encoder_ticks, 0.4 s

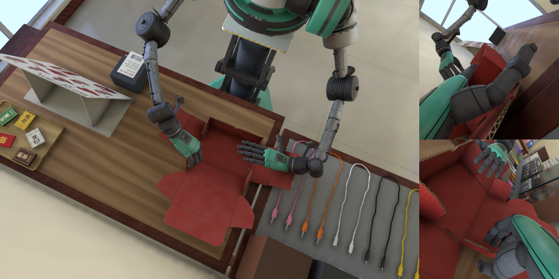R joints 68 24 -60 71 82 -62 -62, 608 -34 77, 27 0 -96, 0 100 0, 31, tips 15 24 125, 21 70 126, 4 70 126, -12 70 122, -28 72 109. L joints 26 36 -13 77 102 -80 -101, 502 209 13, 24 -45 -86, 9 89 -44, 94, tips 117 -42 41, 27 -148 91, 4 -153 102, -17 -144 98, -39 -123 84. Torso joints 242. Base. Camera 822 120 975, -32 -11 -94, -42 91 3
2818,2325,1360,2851,2980,1343,1342,31,15,24,125,21,70,126,4,70,126,-12,70,122,-28,72,109,2343,2455,1900,2921,3210,1139,898,94,117,-42,41,27,-148,91,4,-153,102,-17,-144,98,-39,-123,84,242,0,0,2048

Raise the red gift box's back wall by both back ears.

2808,2316,1357,2838,2974,1356,1333,31,15,24,125,21,70,125,4,70,126,-13,70,122,-28,72,109,2341,2455,1900,2922,3209,1141,896,94,117,-42,41,27,-147,93,4,-153,102,-17,-144,98,-39,-123,84,242,0,0,2048
